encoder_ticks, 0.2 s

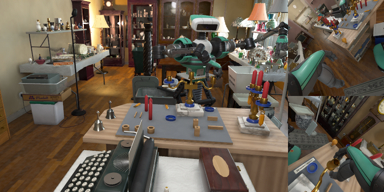R joints 99 73 -88 93 127 -75 -54, 460 -284 259, -2 9 -100, 29 95 8, 45, tips 15 17 125, 23 77 125, 6 77 125, -10 41 64, -21 39 57. L joints 104 80 -73 85 117 -95 -44, 423 414 372, -2 3 -100, -53 85 4, 76, tips 15 -1 124, 24 -92 125, 6 -93 125, -10 -40 66, -21 -39 59. Torso joints 348. Base. Camera 1483 -1335 609, -84 45 -32, 47 88 0
3169,2877,1043,3108,3495,1199,1431,45,15,17,125,23,77,125,6,77,125,-10,41,64,-21,39,57,3237,2957,1217,3021,3376,964,1551,76,15,-1,124,24,-92,125,6,-93,125,-10,-40,66,-21,-39,59,348,0,0,2048

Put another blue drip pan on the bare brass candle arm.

3169,2877,1043,3109,3495,1199,1431,44,15,18,125,24,77,125,6,77,125,-10,40,66,-21,39,60,3237,2957,1217,3021,3376,964,1551,76,15,-2,124,24,-92,125,6,-93,125,-10,-40,66,-21,-39,59,348,0,0,2048
